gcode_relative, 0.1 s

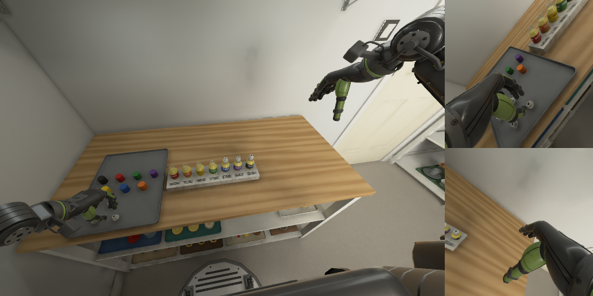R 468 -391 1120, 0 0 -100, 100 0 0, 96, tips 15 -12 123, 21 106 124, 4 106 125, -13 107 122, -28 104 102. L 359 344 847, 0 0 -100, -94 34 0, 23, tips 15 -28 124, 24 -66 125, 6 -66 125, -10 -40 66, -21 -39 60. Base. Camera 101 -12 1360, 70 -11 -71, -15 -99 0

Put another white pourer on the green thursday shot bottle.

T2 G91 G1 X-0.6 Y0.0 Z-7.7 A0.0 B0.0 C0.0 S23.1
